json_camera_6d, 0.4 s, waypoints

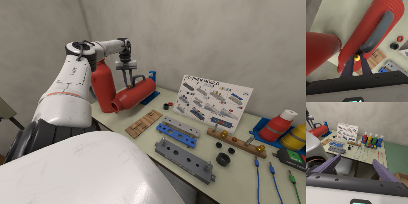R 271 244 -196, 31 -2 95, 92 25 -29, 128. L -171 -120 733, 0 82 57, 99 -9 13, 25. Base. Head 54 35. Camera 545, 0 -82 -57
{"right": {"position": [0.271, 0.244, -0.196], "rotation": [0.237, -0.967, -0.095, 0.922, 0.255, -0.291], "gripper": 0.128}, "left": {"position": [-0.171, -0.120, 0.733], "rotation": [-0.157, -0.561, 0.813, 0.988, -0.087, 0.130], "gripper": 0.025}, "base": [0.000, 0.000, 0.000], "head": [0.943, 0.612]}

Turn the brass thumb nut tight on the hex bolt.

{"right": {"position": [0.272, 0.244, -0.196], "rotation": [0.237, -0.967, -0.095, 0.922, 0.255, -0.291], "gripper": 0.128}, "left": {"position": [-0.170, -0.122, 0.735], "rotation": [0.665, -0.427, 0.613, 0.747, 0.375, -0.549], "gripper": 0.019}, "base": [0.000, 0.000, 0.000], "head": [0.941, 0.611]}
